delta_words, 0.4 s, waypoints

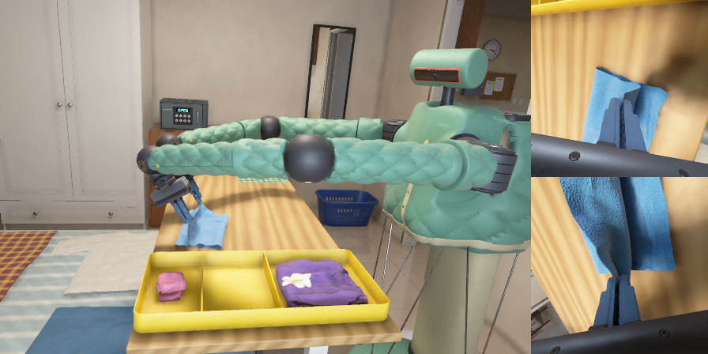R -220 454 1266, 51 86 -1, -86 51 -1, 3. L -214 453 1050, 51 86 -1, -86 51 -1, 3. Base. Camera 546, 2 28 96, 100 -7 0

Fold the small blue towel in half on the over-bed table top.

R right 44 up 43 away 1 tipleft 3 open 2 L right 44 up 42 away 1 ccw 1 tipleft 2 open 2 B500500500
